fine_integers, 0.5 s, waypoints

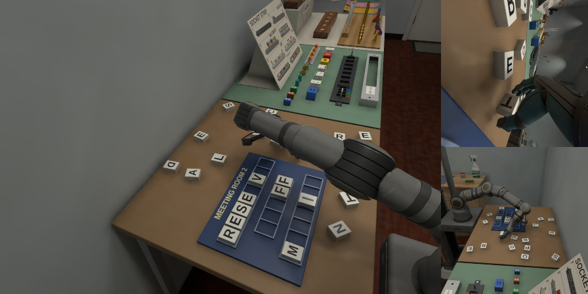R 431 -251 23, -70 9 -71, -12 -99 0, 55, tips 13 5 104, 18 73 105, 4 73 105. Base. Camera 360 379 556, 37 -67 -65, -90 -43 -6
43122,-25084,2268,-28527,1716,11863,5519,1302,537,10440,1788,7308,10532,360,7324,10507,0,0,0

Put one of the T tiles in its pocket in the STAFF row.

43108,-25057,2011,-28526,1714,11842,2149,1356,2789,10159,1738,5677,10348,362,6132,10467,-4,5,-1
